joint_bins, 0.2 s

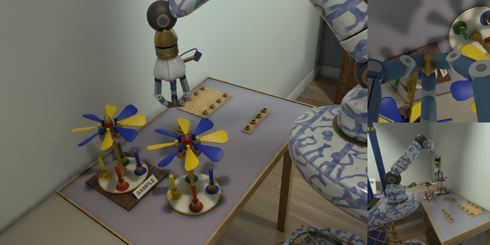R joints -2 40 44 89 -31 64 -83, 495 263 237, 1 -1 -100, -72 69 -1, 13, tips 0 -15 145, 13 7 145, -12 7 145. Torso joints 561. Base. Camera -152 776 761, 62 -52 -59, -69 -71 -10

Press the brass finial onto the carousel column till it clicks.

117 114 134 140 136 129 147 1 128 128 128 128 128 128 128 128 128 128 128 128 128
